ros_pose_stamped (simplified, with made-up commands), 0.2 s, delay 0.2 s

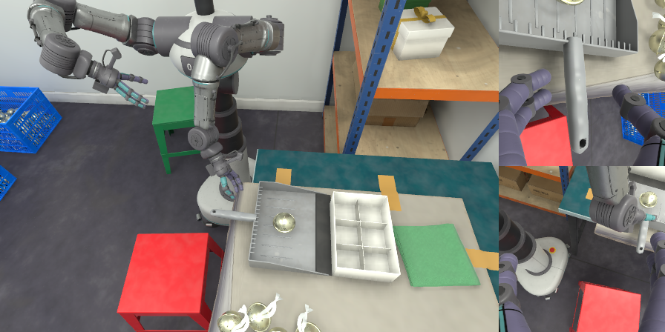R 303 -82 356, -20 71 -67, 93 36 10, 83, tips 0 -50 96, 8 49 97, -8 49 97. L 409 129 112, 50 50 -71, 84 -9 53, 40, tips 0 26 96, 8 -25 97, -8 -25 97. Camera 817 271 776, -59 -14 -79, -14 99 -7
right_pose: {position: {x: 0.3032, y: -0.0825, z: 0.3560}, orientation: {x: -0.501, y: -0.765, z: -0.264, w: 0.306}}
right_gripper: {position: 0.0832}
right_thumb: {thumb_x: 0.0000, thumb_y: -0.0498, thumb_z: 0.0961}
right_index: {index_x: 0.0076, index_y: 0.0490, index_z: 0.0969}
right_middle: {middle_x: -0.0076, middle_y: 0.0490, middle_z: 0.0969}
left_pose: {position: {x: 0.4090, y: 0.1291, z: 0.1119}, orientation: {x: 0.633, y: 0.674, z: 0.382, w: 0.015}}
left_gripper: {position: 0.0405}
left_thumb: {thumb_x: 0.0000, thumb_y: 0.0264, thumb_z: 0.0963}
left_index: {index_x: 0.0076, index_y: -0.0254, index_z: 0.0970}
left_middle: {middle_x: -0.0076, middle_y: -0.0254, middle_z: 0.0970}

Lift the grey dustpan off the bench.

right_pose: {position: {x: 0.3031, y: -0.0823, z: 0.3561}, orientation: {x: -0.501, y: -0.765, z: -0.264, w: 0.306}}
left_pose: {position: {x: 0.4033, y: 0.1062, z: 0.0990}, orientation: {x: 0.579, y: 0.712, z: 0.395, w: 0.032}}
left_gripper: {position: 0.0407}
left_thumb: {thumb_x: 0.0000, thumb_y: 0.0267, thumb_z: 0.0965}
left_index: {index_x: 0.0076, index_y: -0.0257, index_z: 0.0971}
left_middle: {middle_x: -0.0076, middle_y: -0.0257, middle_z: 0.0971}
